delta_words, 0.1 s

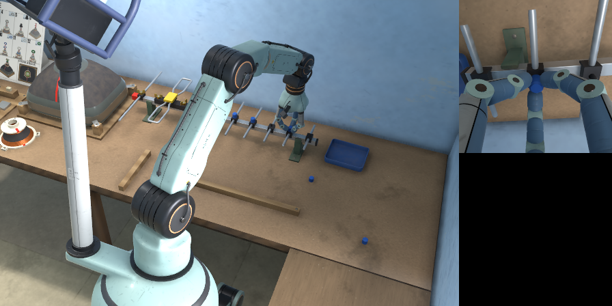R 207 1088 1312, 0 100 1, -56 0 83, 12, tips 0 -13 146, 12 7 146, -12 7 146. Base. Camera 1915, 0 68 74, 100 0 0

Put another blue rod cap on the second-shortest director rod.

R right 0 open 6t500496500i503502500m496502500
